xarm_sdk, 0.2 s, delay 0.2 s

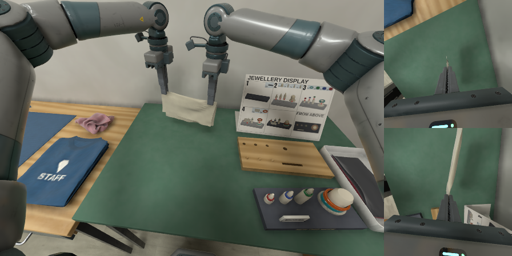R 636 -5 253, 0 0 -100, 97 -25 0, 2. L 693 198 253, 0 0 -100, 97 -24 0, 2. Base. Head 7 43. Camera 140 12 567, 72 9 -68, 12 -99 0
right.set_servo_cartesian([636.0, -5.0, 252.7, -180.0, 0.0, 75.5])
right.set_gripper_position(16)
left.set_servo_cartesian([692.8, 197.6, 253.4, 180.0, -0.3, 75.8])
left.set_gripper_position(16)
base.move(0.0, 0.0, 0.0)
head.move(6.8, 42.9)

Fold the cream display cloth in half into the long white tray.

right.set_servo_cartesian([635.3, -6.0, 253.1, -180.0, -0.1, 75.5])
right.set_gripper_position(21)
left.set_servo_cartesian([692.1, 196.5, 254.0, 180.0, -0.4, 75.8])
left.set_gripper_position(21)
base.move(3.1, -20.6, -13.0)
